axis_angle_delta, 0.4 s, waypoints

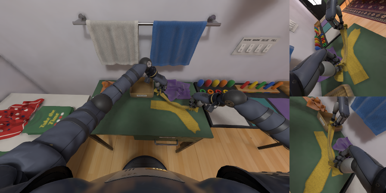R 444 -299 949, 0 0 -100, 89 46 0, 0, tips 14 44 124, 22 55 126, 4 54 126, -12 47 121, -28 49 109. L 571 -106 949, 0 1 -100, 9 100 1, 0, tips 16 -44 124, 22 -58 125, 4 -54 126, -13 -49 121, -28 -51 109. Base. Head 0 52. Camera 125 -1 1457, 62 0 -79, 0 -100 0

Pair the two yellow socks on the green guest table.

right position: 0.6 -4.0 -1.0; rotation: -0.04 0.09 -1.00 0.5; thumb: 0.5 3.2 -1.8; index: -0.3 -2.1 -1.0; middle: 0.1 -1.2 -0.6; ring: 0.0 0.0 0.0; little: 0.0 0.0 0.0
left position: 0.7 -4.2 -1.0; rotation: -0.74 -0.01 -0.68 0.7; thumb: 0.4 -3.3 -1.9; index: -0.2 1.9 -0.8; middle: 0.1 1.2 -0.6; little: 0.0 0.0 0.0
base: 0.0 0.0 0.0
head: 0.1 0.0
